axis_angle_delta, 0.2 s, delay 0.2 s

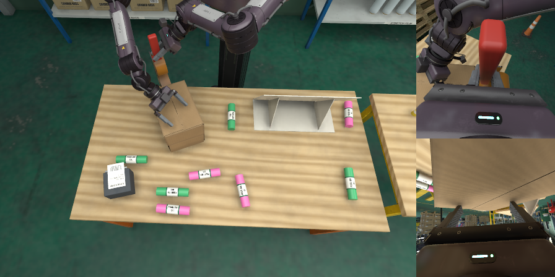R 504 18 209, -1 76 -65, -100 -2 0, 110. L 373 -164 352, 62 -49 -62, -61 -79 2, 22. Base. Camera 898 419 1153, -35 -21 -91, -51 86 -1

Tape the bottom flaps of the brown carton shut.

right position: -0.2 -0.2 -1.2; rotation: -1.00 0.05 -0.08 1.7
left position: 0.6 0.4 1.9; rotation: 0.74 -0.67 0.11 2.9; gripper: 0.0
base: 0.0 0.0 0.0
